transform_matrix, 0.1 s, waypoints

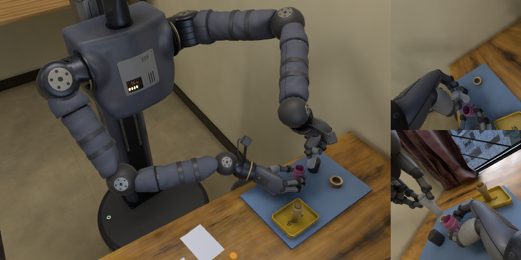R 571 239 54, 23 93 -30, 97 -24 0, 26, tips 16 25 124, 24 66 126, 8 66 125, -10 43 56, -22 41 51. L 591 266 154, 0 0 -100, -1 -100 0, 19, tips 15 -28 124, 23 -62 125, 5 -62 125, -10 -42 57, -22 -41 52. Base. Camera 976 -410 914, -60 42 -67, 61 79 -5
right matrix: 0.076 0.970 0.231 0.571 0.289 -0.243 0.926 0.239 0.954 -0.004 -0.299 0.054; gripper: 0.026; thumb: 0.016 0.025 0.124; index: 0.024 0.066 0.126; middle: 0.008 0.066 0.125; ring: -0.010 0.043 0.056; little: -0.022 0.041 0.051
left matrix: 1.000 -0.012 0.004 0.591 -0.012 -1.000 0.004 0.266 0.003 -0.005 -1.000 0.154; gripper: 0.019; thumb: 0.015 -0.028 0.124; index: 0.023 -0.062 0.125; middle: 0.005 -0.062 0.125; ring: -0.010 -0.042 0.057; little: -0.022 -0.041 0.052
base: 0.000 0.000 0.000

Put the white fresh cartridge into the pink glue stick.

right matrix: 0.074 0.970 0.229 0.571 0.303 -0.241 0.922 0.239 0.950 0.001 -0.312 0.050; gripper: 0.011; thumb: 0.019 0.060 0.110; index: 0.021 0.045 0.118; middle: 0.005 0.050 0.119; ring: -0.010 0.042 0.057; little: -0.021 0.041 0.052
left matrix: 0.999 0.034 -0.005 0.572 0.034 -0.999 -0.002 0.244 -0.005 0.002 -1.000 0.156; gripper: 0.004; thumb: 0.017 -0.050 0.117; index: 0.022 -0.050 0.121; middle: 0.006 -0.052 0.120; ring: -0.010 -0.042 0.056; little: -0.022 -0.042 0.051
base: 0.000 0.000 -0.001
